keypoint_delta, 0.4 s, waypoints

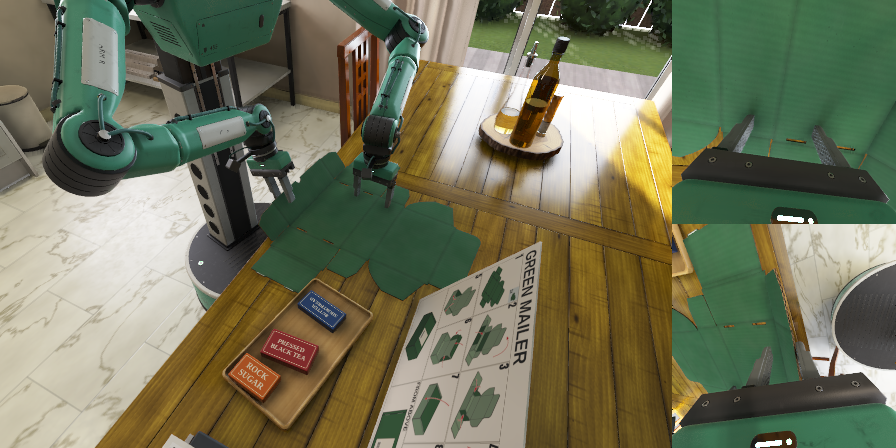R -128 624 728, 30 94 -18, -80 35 48, 35. L 111 673 787, 0 100 0, -86 0 51, 85. Base. Camera 688, 1 70 71, 100 -1 0

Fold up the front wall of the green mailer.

R562485464475515514480501512 L499509502496499501503499495 B500500500
